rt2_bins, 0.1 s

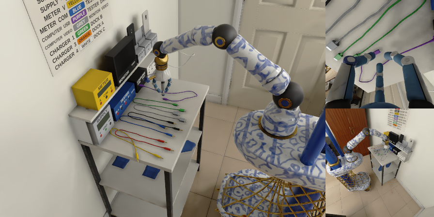R 636 -88 876, 0 -1 -100, 47 -88 1, 25, tips 0 -20 147, 18 10 147, -18 10 147. Base. Camera 180 912 1749, 31 -67 -67, -92 -38 -4

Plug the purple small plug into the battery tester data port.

0 128 128 123 128 128 128 211 128 128 128 128 128 128 128 128 128 128 128 128
